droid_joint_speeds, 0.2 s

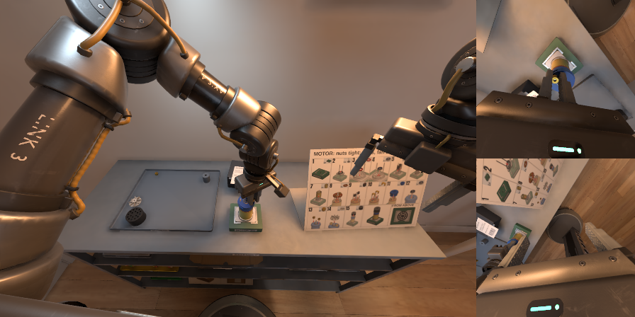R joints 149 41 -113 133 -74 44 -141, 360 -267 339, 0 0 -100, -64 -77 0, 110. L joints 125 -8 -124 109 -43 21 -120, 427 -9 144, 0 0 -100, -57 82 0, 13. Torso joints 688. Base. Camera 134 9 590, 73 8 -68, 11 -99 0

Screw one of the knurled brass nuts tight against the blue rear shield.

[-0.01, -0.01, -0.01, -0.02, 0.00, 0.00, -0.01, 0.00, -0.15, 0.06, 0.17, -0.09, -0.26, -0.02, 1.95, 0.74, -0.001, 0.000, 0.000, 0.00]
